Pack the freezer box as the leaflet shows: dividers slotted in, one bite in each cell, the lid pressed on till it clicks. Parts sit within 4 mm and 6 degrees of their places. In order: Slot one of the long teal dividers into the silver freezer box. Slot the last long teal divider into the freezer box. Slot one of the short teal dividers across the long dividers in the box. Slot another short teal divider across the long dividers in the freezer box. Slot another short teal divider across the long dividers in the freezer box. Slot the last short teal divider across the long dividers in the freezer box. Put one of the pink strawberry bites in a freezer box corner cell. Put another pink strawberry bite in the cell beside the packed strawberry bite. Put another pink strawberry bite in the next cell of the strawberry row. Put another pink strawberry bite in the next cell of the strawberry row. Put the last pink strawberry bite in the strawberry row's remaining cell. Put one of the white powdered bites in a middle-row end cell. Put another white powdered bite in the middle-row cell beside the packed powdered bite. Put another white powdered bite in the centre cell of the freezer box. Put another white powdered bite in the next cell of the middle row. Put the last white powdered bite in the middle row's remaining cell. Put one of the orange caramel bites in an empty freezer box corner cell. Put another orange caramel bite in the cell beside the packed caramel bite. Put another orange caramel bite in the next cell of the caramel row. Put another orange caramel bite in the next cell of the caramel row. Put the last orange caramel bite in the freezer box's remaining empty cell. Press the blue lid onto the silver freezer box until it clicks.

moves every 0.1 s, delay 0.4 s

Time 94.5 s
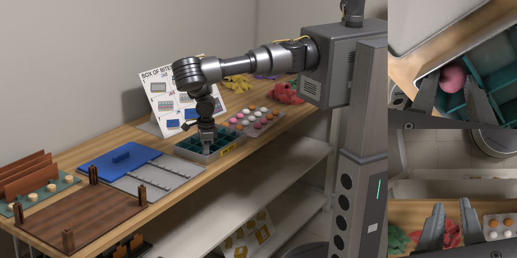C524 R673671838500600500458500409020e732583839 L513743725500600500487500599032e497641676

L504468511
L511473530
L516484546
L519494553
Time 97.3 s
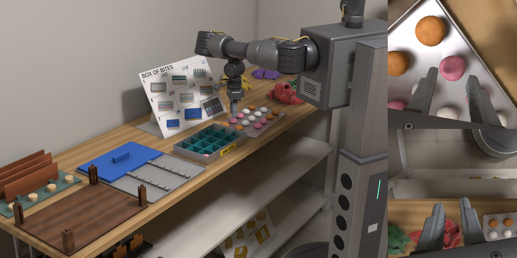C524 R673671838500600500458500409020e732583838 L546737817500600500487500599037e516642772

L501502500
hold
hold
hold
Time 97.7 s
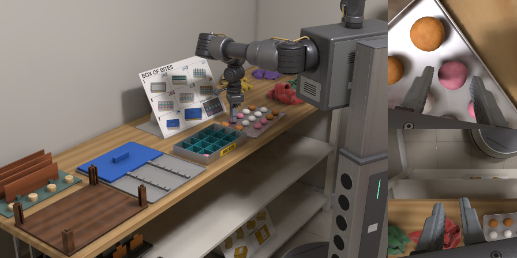C524 R673672838500600500458500409020e733583838 L546742817500600500487500599047e517644773

L499500500500500500484
hold
L500500500
hold
hold
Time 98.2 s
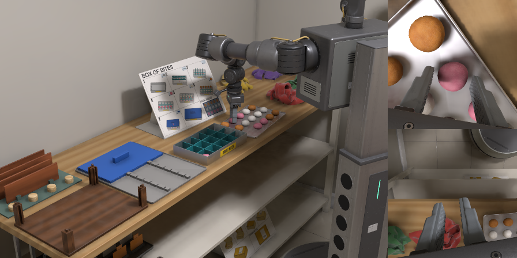C524 R673672838500600500458500409020e733583838 L546743817500600500487500599047e517645773

hold
hold
hold
L500484499
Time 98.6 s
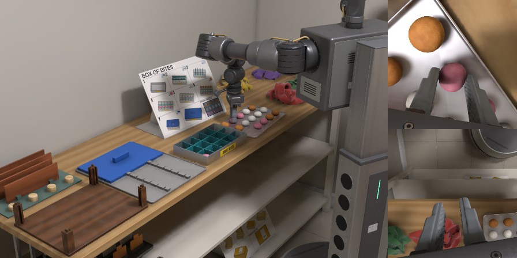C524 R673672838500600500458500409020e733583838 L546743817500600500487500599033e517645773

L499468496
L494463481
L489470463
L485481450
L483491445
L482498444
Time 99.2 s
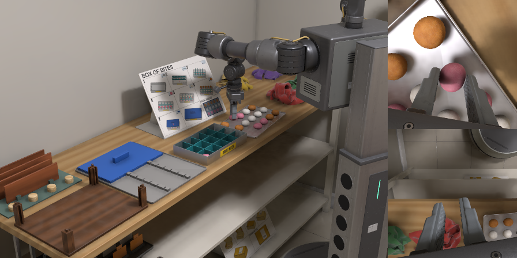C524 R673672838500600500458500409020e733583838 L546737817500600500487500599032e516641772

L483500444e475497452
L483500443
L484500444
L484501444
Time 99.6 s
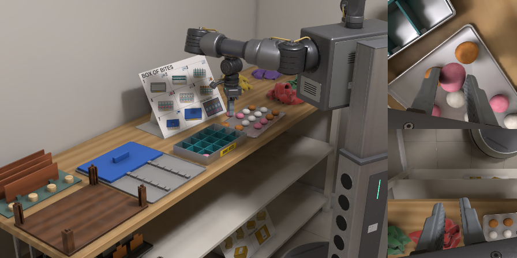C524 R673671838500600500458500409020e733583838 L541728799499600500487500599032e505636757

L483500444
L483500444
L483501444
L484505445
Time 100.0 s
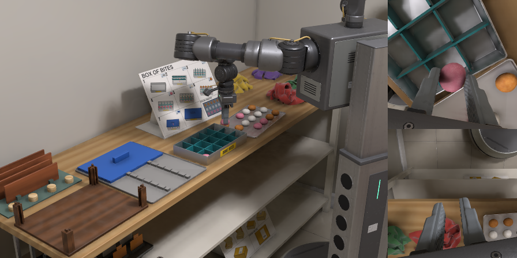C524 R673672838499600500458500409020e732583839 L534728776500600500487500599032e496635736

L485509450
L489515462
L493517477
L496512490
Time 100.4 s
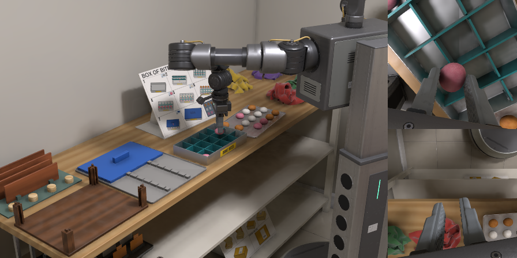C524 R673672838500600500458500409020e733583839 L527728752500600500488500599032e492637709

hold
L500500500
hold
hold
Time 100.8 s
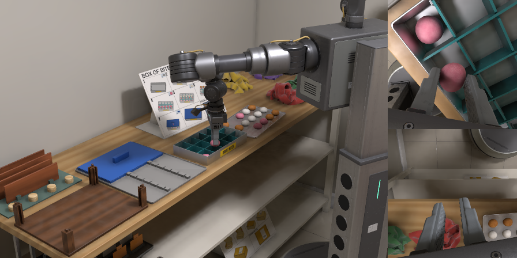C524 R673671838500600500458500409020e733583838 L522734736500600500488500599032e494640689

L500501500
L501504501
L501505500
L500505500
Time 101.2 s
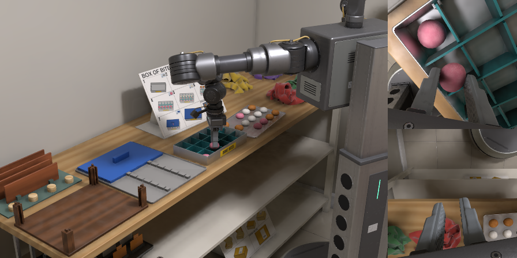C524 R673672838500600500458500409020e732583839 L522735735500600500487500599032e494641688

L500505500
L500506500
L500506500
L500505500
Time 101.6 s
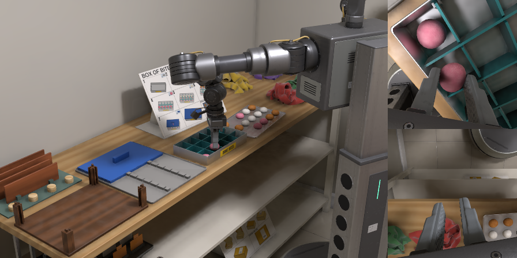C524 R673672838500600500458500409020e732583839 L522736735500600500488500599032e494641689

L500505500
L499505500
L499506500
L500506500e499499503
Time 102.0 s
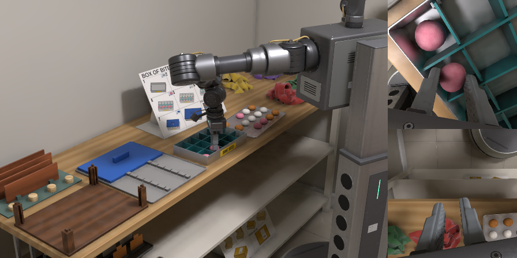C524 R673671838500600500458500409020e732583839 L522738735500600500487500599032e494642690

L500505500
L500505501
L500504500
hold
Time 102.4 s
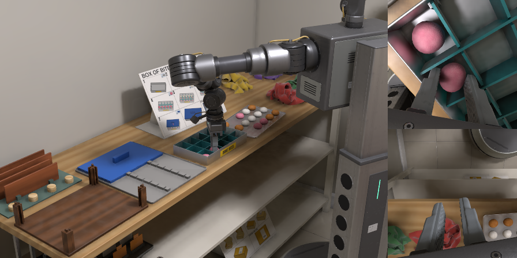C524 R673671838500600500458500409020e732583838 L521741736500600500487500599032e493643690

L500500500
hold
hold
L500500500500500500505
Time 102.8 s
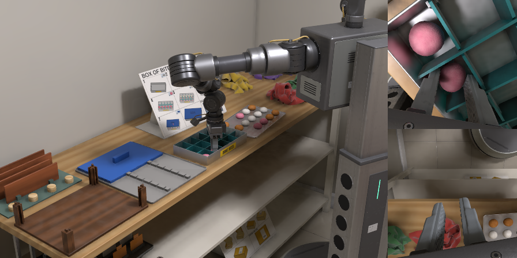C524 R673672838500600500458500409020e732583839 L522743736500600500488500599032e493643691

hold
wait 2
L500491500
L501477500
L507470509
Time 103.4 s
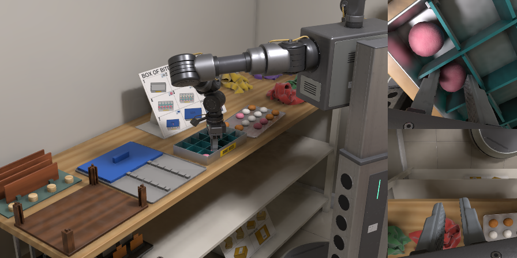C524 R673672838500600500458500409020e732583839 L521743736500600500487500599037e493643691

L519474523
L529483537500500500500
L533493544e496495574
L534499545e503497578
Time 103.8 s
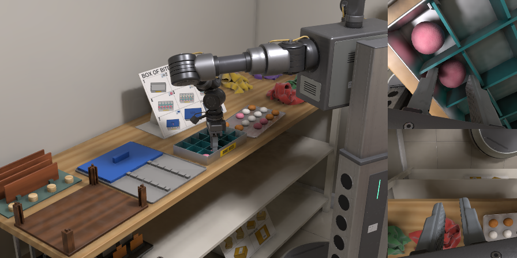C524 R672672838500600500458500409020e732583839 L522739736500600500488500599037e493641690

L535500544e509497577
L536500544
L535500545
L535500545
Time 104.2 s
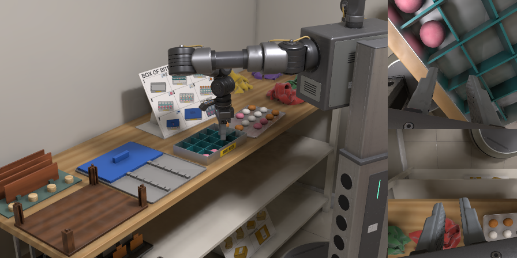C524 R673672838500600500458500409020e732583838 L532731749500600500487500599037e492639710

L535500544
L536500545e531493557
L535500544e535486553
L534501544e537490548
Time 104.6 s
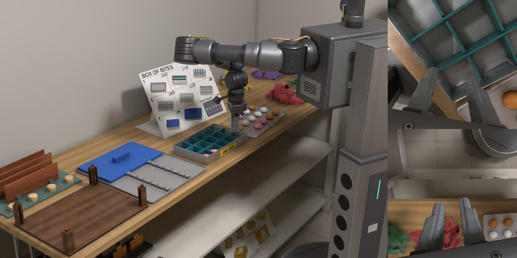C524 R673671838500600500458500409020e732583839 L546732767500600500487500599037e498638741

L533503543
L528508536
L520513525
L511512514
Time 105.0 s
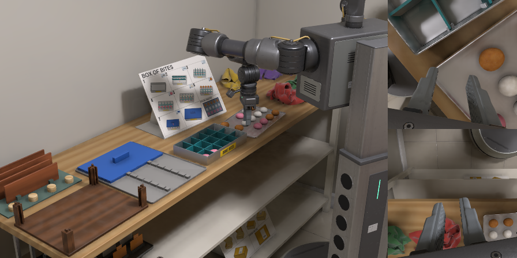C524 R673672838500600500458500409020e732583839 L560732786500600500487500599037e511636765

L505507506
L501502501
hold
hold
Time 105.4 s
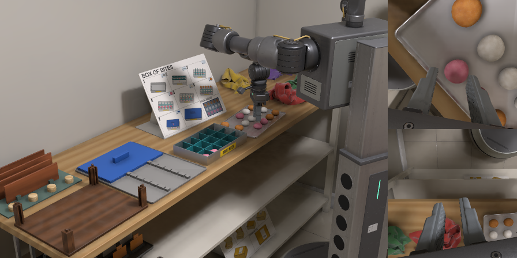C524 R673672838500600500458500409020e732583839 L572735801500600499487500599037e523638779

L500507500500500500510
L499514499
L499516499
L500513499
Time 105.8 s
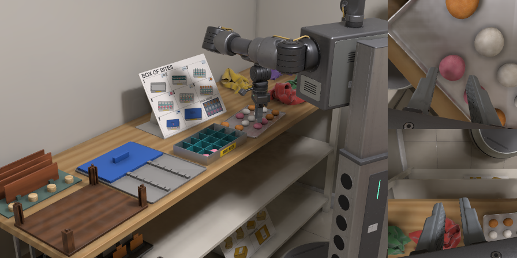C524 R673671838500600500458500409020e732583839 L573737802500600500487500599037e524640780

L500508500
hold
hold
hold
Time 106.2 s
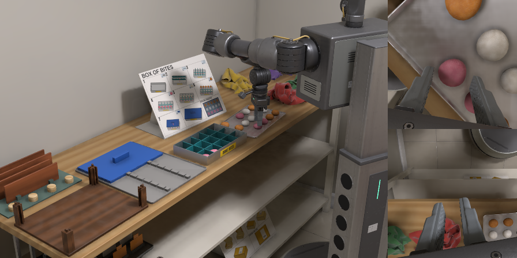C524 R673672838500600500458500409020e732583839 L573741802500600500487500599047e525643780

L500500499500500500483
hold
L500500500
hold
hold
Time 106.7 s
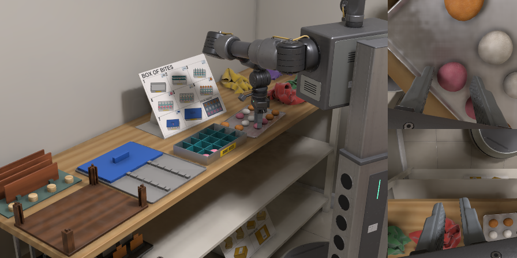C524 R673672838500600500458500409020e732583839 L573743802500600500487500599047e525645780

hold
hold
L500484499
L498470497
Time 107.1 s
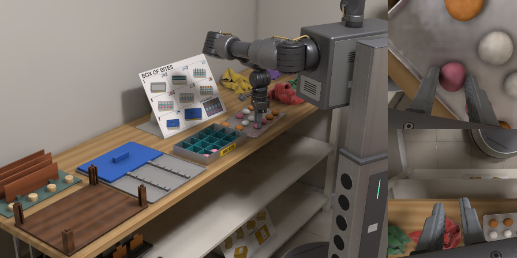C524 R673672838500600500458500409020e732583839 L573743802500600500487500599033e525645780

L489464486e484471488
L479470472e474475476
L470481461e467482466
L466490456
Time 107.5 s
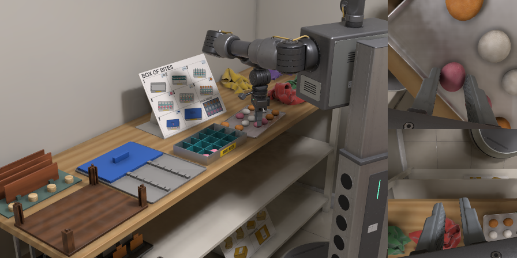C524 R673672838500600500458500409020e732583839 L573739802500600500487500599031e525643780

L466497455
L466499455
L466500455
L466500455
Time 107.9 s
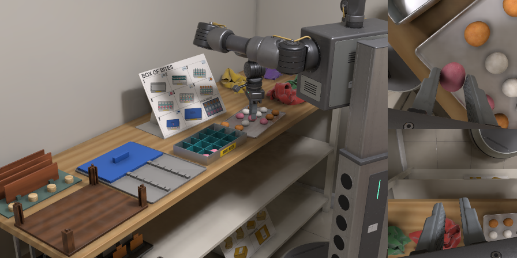C524 R673671838499600500458500409020e732583839 L564729790500600500487500599031e515633771

L466500456e475501438
L465502455e479499434
Re500499500 L466505457e484504431
L469509460e489509434
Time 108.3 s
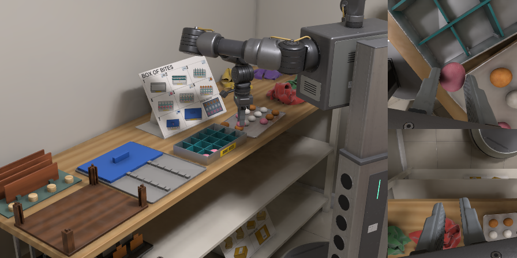C524 R673672838499600500458500409020e732583839 L550728771500600500487500599031e502633751

L478515470e495512452
L486517481e497511470
L493512492e500507488
Le500502497
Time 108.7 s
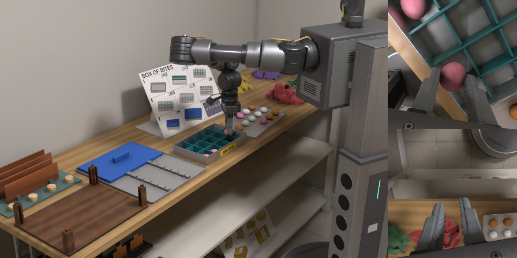C524 R673671838499600500458500409020e733583838 L536729753500600500487500599031e493634723

hold
hold
hold
L500501500
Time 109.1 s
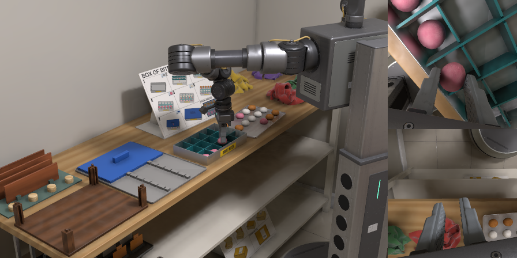C524 R673671838500600500458500409020e732583838 L530735746500600500487500599031e492638709

L501503501
L501505501
L501506500
L500506500
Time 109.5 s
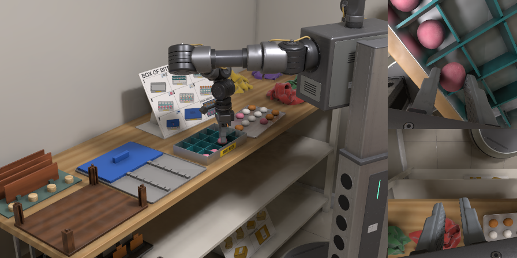C524 R673671838500600500458500409020e732583838 L530735746500600500487500599031e492638709

L500505500
L500505500
L500505500
L500506500
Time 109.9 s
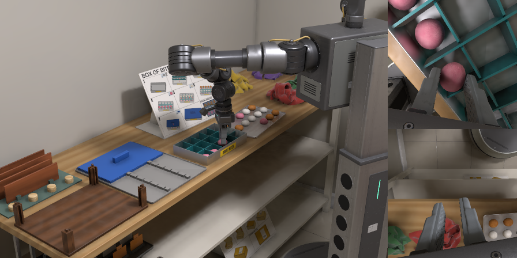C524 R673672838500600500458500409020e732583838 L531737747500600500487500599031e492640710

L499506500
L499505500
L499505500
L500505500
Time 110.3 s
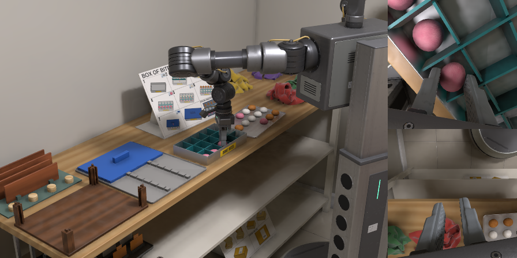C524 R673671838500600500458500409020e732583838 L531739747500600500487500599031e492641710

L500505500
L500504500
hold
hold
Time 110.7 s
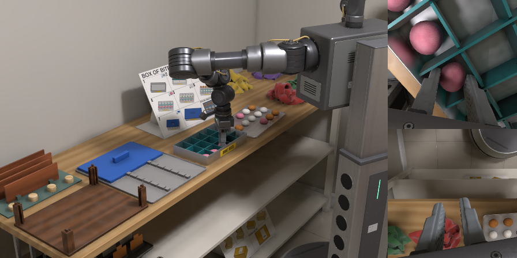C524 R673671838500600500458500409020e732583838 L530742747500600500487500599031e492642710

hold
L500500500500500500506
hold
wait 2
L500491500
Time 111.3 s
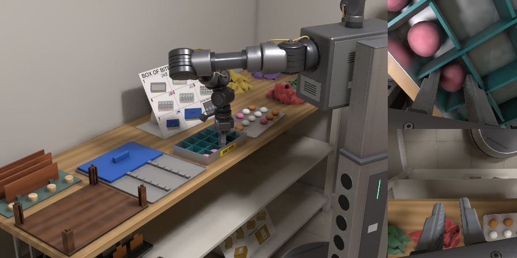C524 R673671838500600500458500409020e732583838 L530743747500600500487500599031e492643711

L501475500
L504469512
Re499500500 L510475532e502482536
L515485549e506487559
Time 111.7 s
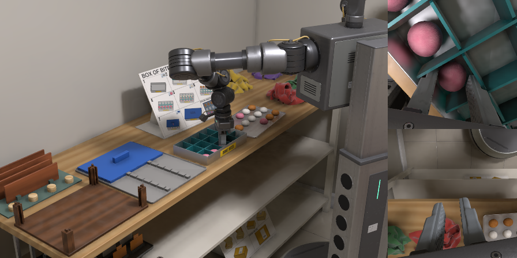C524 R673672838500600500458500409020e732583838 L530743747500600500487500599037e492643711

L516494556e511491564
L517499557e514494560
L517500557
L517499556
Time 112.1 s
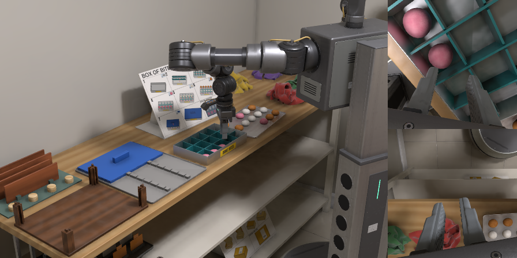C524 R673671837500600500458500409020e732583838 L533732755500600500487500599037e492637716

L517499556
L517500556
L517500557
L517500556e528498542
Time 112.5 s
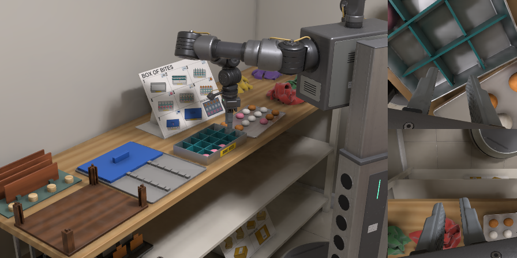C524 R673672838500600500458500409020e732583838 L539732779500600499487501599037e498635741

L517500556
L517501555
L517504554
L514508547501500500500
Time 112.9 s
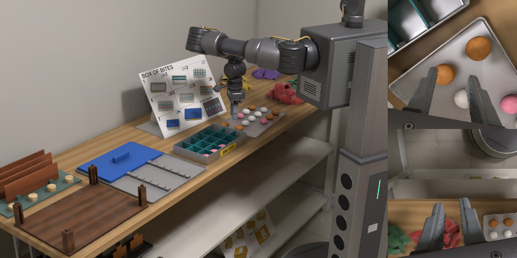C524 R673672838500600500458500409020e732583838 L546732802500600499487501599037e508635761

L510513533
L504513518
L501507507
hold
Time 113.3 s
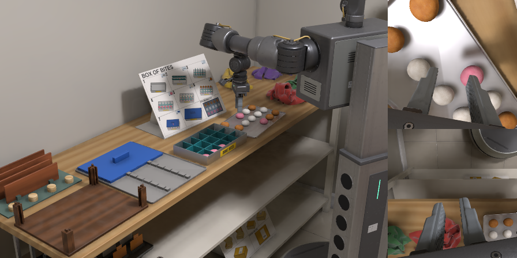C524 R673672838500600500458500409020e732582839 L553733825500600499487501599037e522636778

hold
L500500500
L500501500500500500510
L500508500
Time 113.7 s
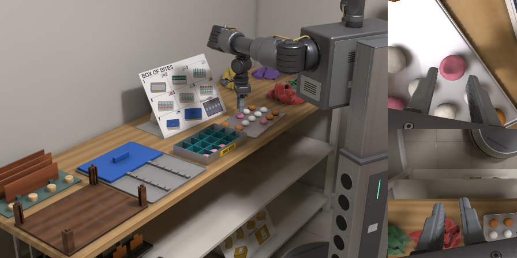C524 R673672838500600500458500409020e732583839 L555737832500600500487500599037e530640784

L499514500
L499516499
L500513499
L500508500
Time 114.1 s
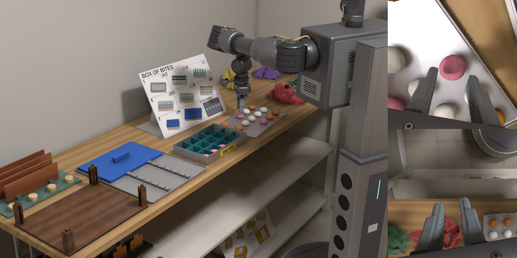C524 R673672838500600500458500409020e732583839 L555737832500600500487500599037e530640784

hold
L500500500
hold
hold
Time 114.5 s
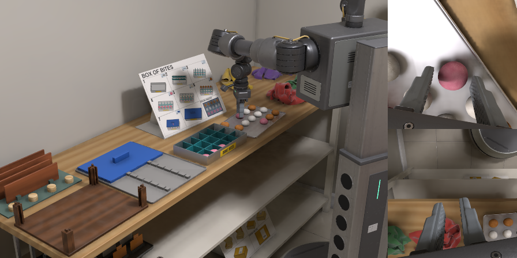C524 R673672838500600500458500409020e732583839 L555743832500600500487500599047e530644784

L500500500500500500483
hold
hold
hold
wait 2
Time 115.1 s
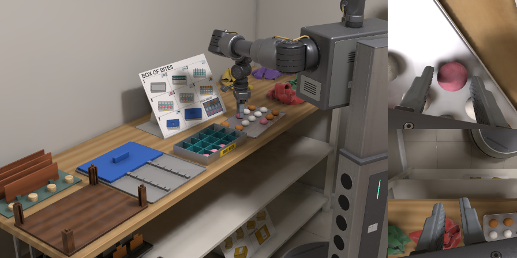C524 R673672838500600500458500409020e732583839 L555743832500600500487500599047e531644785

hold
hold
L499483499
L499467495e491475496
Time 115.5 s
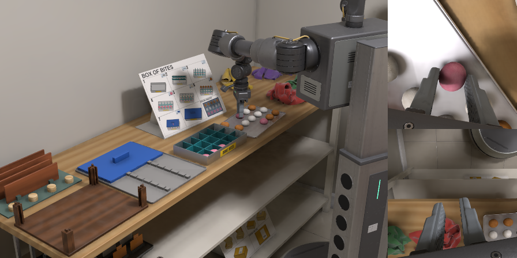C524 R673672838500600500458500409020e732583839 L555743832500600500487500599032e531644785

L495463479e478471485
L492471460e469476474
L488481448
L486492443
L487499441
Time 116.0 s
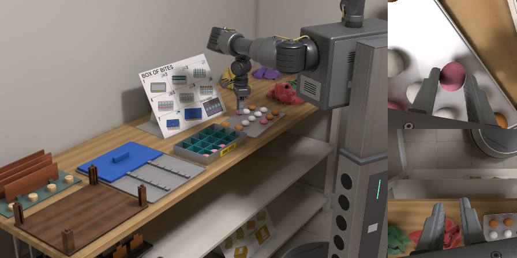C524 R673672838500600500458500409020e732583839 L555737831500600500487500599032e529639784

L487500440
L488500440
L488500441
L487500441e476498456
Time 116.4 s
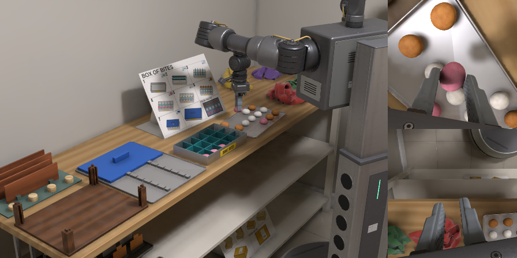C524 R673671838500600500458500409020e732583839 L551728812500600501487499599032e515633771

L487501441
L487504443
L488509446
L492515459
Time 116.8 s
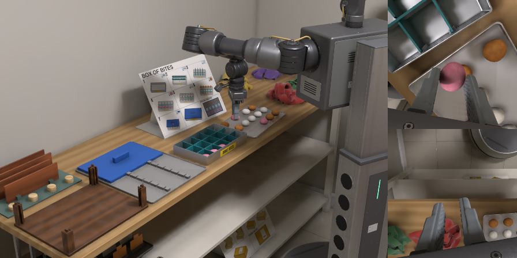C524 R673672838499600500458500409020e732583839 L546728788500600501487499599032e503633754

L495518474
L498513489
L499505497
hold
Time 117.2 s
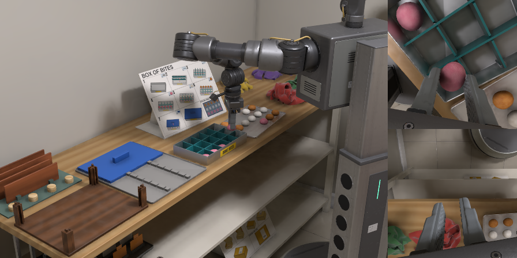C524 R673672838500600500458500409020e732583839 L541730765500600500487500599032e495635734

hold
hold
L500501500
L499504500
